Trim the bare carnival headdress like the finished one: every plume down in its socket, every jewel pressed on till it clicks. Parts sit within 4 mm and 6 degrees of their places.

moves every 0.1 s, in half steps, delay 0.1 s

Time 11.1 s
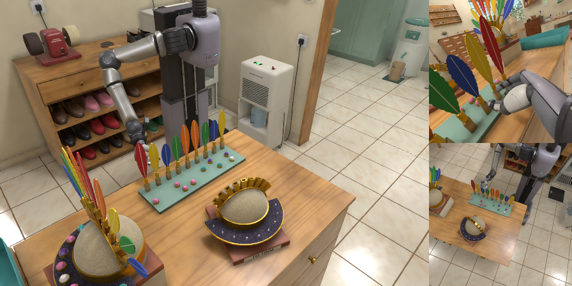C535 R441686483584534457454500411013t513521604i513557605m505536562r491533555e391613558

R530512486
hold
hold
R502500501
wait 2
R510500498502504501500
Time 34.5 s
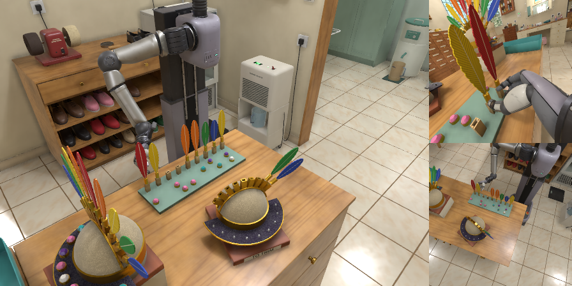C535 R438686475567542439432500426013t513521604i513558606m506536562r492534555e396607543

R527514478497502496500
R527512478
R519508485e512516486
Re507508490
hold
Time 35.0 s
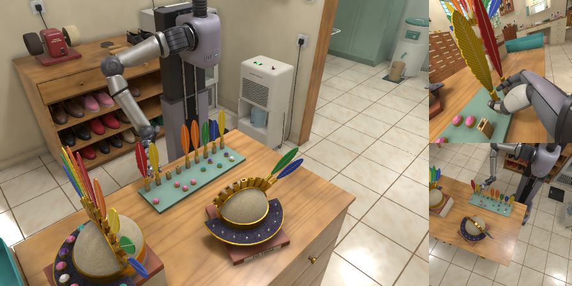C535 R442689471567540437431500427013t513521604i513558606m506536562r492534555e399611539

Rt500503500i500495500
Rt500504500
Ri500494500
Rt500503500i500494500
Rt500503501i501494500
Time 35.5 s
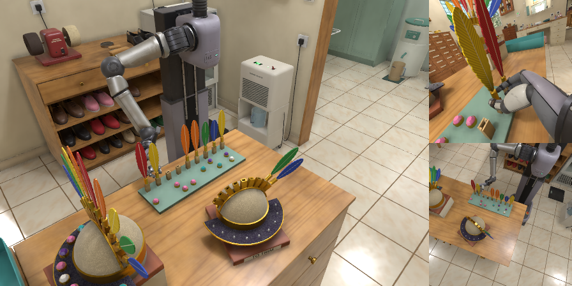C535 R442689471567540437431500427007t513525604i513553606m506536562r492534555e399610539

Rt500503501i501494500
Rt500502500i500498499
Rt500504498i500494498
Rt501508497i502490496m500501498r500500498
Rt501511496i502487495m500500497
